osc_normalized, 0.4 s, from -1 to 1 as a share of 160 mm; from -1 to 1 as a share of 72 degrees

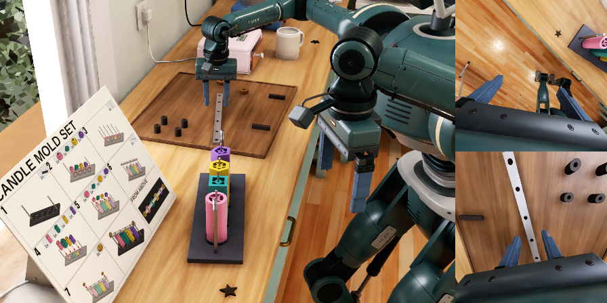R 399 -427 62, 0 0 -100, 96 -27 0, 42. L 380 336 284, 0 0 -100, 0 -100 0, 110. Base. Camera 733 1017 786, -21 -83 -51, -97 24 0

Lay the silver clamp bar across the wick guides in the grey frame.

[-0.014, 0.022, -0.181, -0.001, 0.001, 0.005, 0.44, 0.000, 0.000, 0.000, 0.000, 0.000, 0.000, -1.00, 0.000, 0.000, 0.000]
